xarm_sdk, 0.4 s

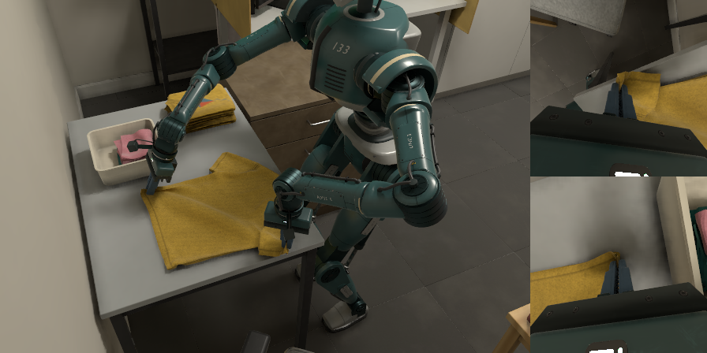R 629 -69 27, 42 -1 -91, 0 -100 1, 3. L 348 271 38, 0 -1 -100, 80 -60 0, 3. Base. Camera 694 967 988, -28 -68 -68, -92 38 0
right.set_servo_cartesian([628.5, -68.6, 27.2, 179.1, -25.1, 0.5])
right.set_gripper_position(27)
left.set_servo_cartesian([347.5, 270.8, 37.9, 180.0, 0.5, 52.8])
left.set_gripper_position(24)
base.move(0.0, 0.0, 0.0)

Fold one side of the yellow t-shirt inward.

right.set_servo_cartesian([629.0, -68.1, 27.7, 179.6, -25.3, 0.3])
right.set_gripper_position(143)
left.set_servo_cartesian([347.5, 270.8, 38.2, 180.1, 0.4, 52.8])
left.set_gripper_position(22)
